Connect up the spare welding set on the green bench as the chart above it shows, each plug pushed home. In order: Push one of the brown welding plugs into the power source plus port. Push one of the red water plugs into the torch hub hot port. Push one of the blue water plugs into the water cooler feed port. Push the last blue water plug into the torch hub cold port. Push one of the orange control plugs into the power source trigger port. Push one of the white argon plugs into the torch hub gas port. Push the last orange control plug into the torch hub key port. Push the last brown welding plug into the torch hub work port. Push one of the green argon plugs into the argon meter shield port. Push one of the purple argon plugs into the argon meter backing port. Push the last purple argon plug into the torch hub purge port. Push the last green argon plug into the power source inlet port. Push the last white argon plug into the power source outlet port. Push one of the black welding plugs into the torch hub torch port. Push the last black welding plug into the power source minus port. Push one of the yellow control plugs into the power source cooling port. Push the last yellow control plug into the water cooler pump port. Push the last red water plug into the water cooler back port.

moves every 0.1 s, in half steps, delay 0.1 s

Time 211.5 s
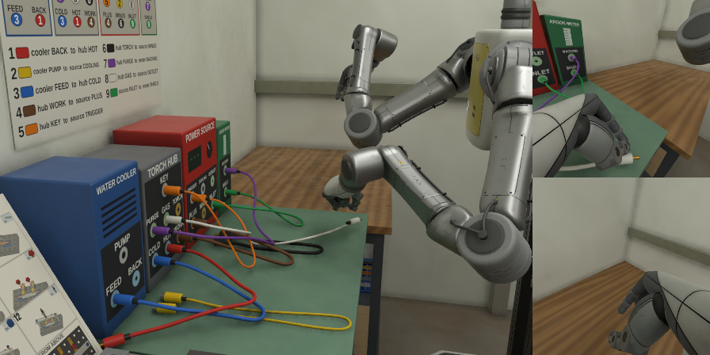C516 R565555710459591489479503598018t515527634i516575636m507547580r489543571e574571639 L554606576538579548581497441000t518454631i519445633m507451568r489454560e601595465

L475440526500460500500t498506503i498492503m499502513r500503512
L475448524500462500500t499503503i498496503e490540570
L477460524500466502500t499501503i499498502e516562609
L479468519500468502500t500498501i500502501r500500502e547580659
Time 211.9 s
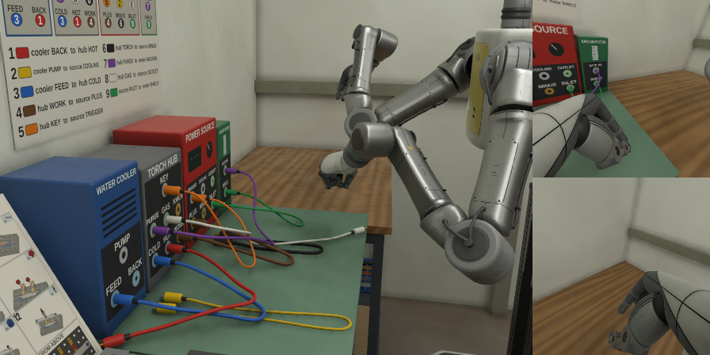C516 R565555710459591488479503598018t515527634i516575636m507547580r489543571e574572639 L549596580526579556592497462000t517457634i517440635m507453579r489457571e601604481

L480472517498468500500t501497500i501505500e543566659
L486478514498476500500t501488495i502513495m500500499r500500499e517530603
Lt503472488i505528486m500500496r500500497e498508539
Lt504465482i507534480r500500497
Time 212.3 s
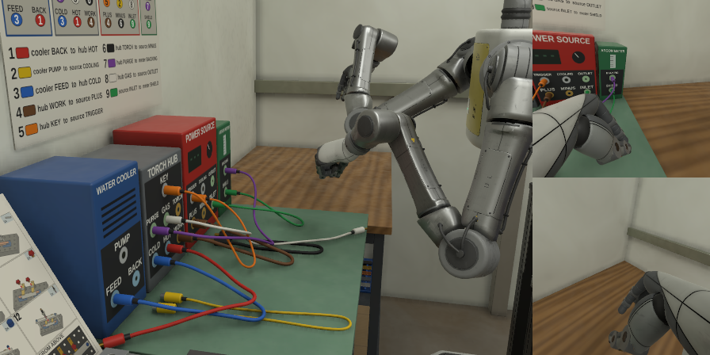C516 R566555711459591488479503598018t515527634i516575636m507547580r489543571e574572639 L544591583514579560598497480000t518455634i518444635m506453580r489457571e606613503

L502500498500500500500t505475488i505525487m500500496r500500497
Lt503484493i503516493m500500497r500500497
Lt501493497i501507497m500500497r500500497
L503504493500506500500t501496498i500505498
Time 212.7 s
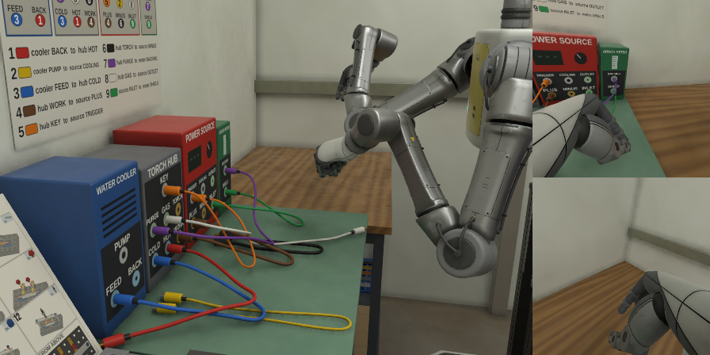C516 R566555710459591488479503598018t515527634i516575636m507547580r489543571e574572639 L544591583514579560598497480000t518453633i523443636m506453574r489457566e606613503

L503516479500520500500t499504499i496499499m500500501r500500501
L502528469500532500500t498512500i498491501m500500505r500500505
L503530465500536502500t498514500i498487501m500500506r500500506
L503530463500538502500m500501504
